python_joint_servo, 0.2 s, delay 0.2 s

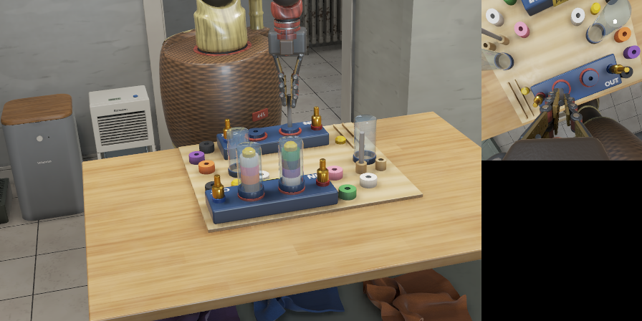R joints 15 4 36 103 -2 38 31, 482 -150 138, 1 -1 -100, -71 -71 0, 9. Torso joints 291. Base. Camera 1724 -1244 769, -72 54 -44, 62 78 -6
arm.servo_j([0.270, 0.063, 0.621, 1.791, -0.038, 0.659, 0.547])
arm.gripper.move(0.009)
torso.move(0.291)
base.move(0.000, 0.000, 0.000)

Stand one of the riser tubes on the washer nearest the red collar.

arm.servo_j([0.270, 0.066, 0.623, 1.790, -0.038, 0.654, 0.547])
arm.gripper.move(0.019)
